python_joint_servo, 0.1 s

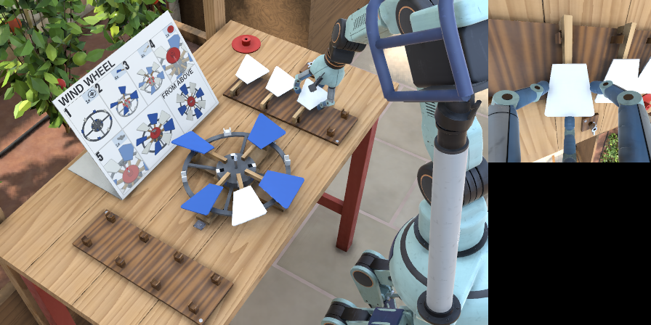R joints 31 9 119 32 28 -25, 415 -210 46, 34 -3 -94, 80 -51 31, 70, tips 0 -43 146, 37 22 147, -37 21 146. Torso joints 172. Base. Camera -113 916 1157, 37 -54 -75, -84 -55 -2
arm.servo_j([0.541, 0.161, 2.069, 0.551, 0.484, -0.435])
arm.gripper.move(0.070)
arm.move_thumb(0.000, -0.043, 0.146)
arm.move_index(0.037, 0.022, 0.147)
arm.move_middle(-0.037, 0.021, 0.146)
torso.move(0.172)
base.move(0.000, 0.000, 0.000)

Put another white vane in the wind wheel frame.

arm.servo_j([0.541, 0.159, 2.069, 0.549, 0.485, -0.433])
arm.gripper.move(0.055)
arm.move_thumb(0.000, -0.039, 0.146)
arm.move_index(0.031, 0.019, 0.146)
arm.move_middle(-0.033, 0.019, 0.146)
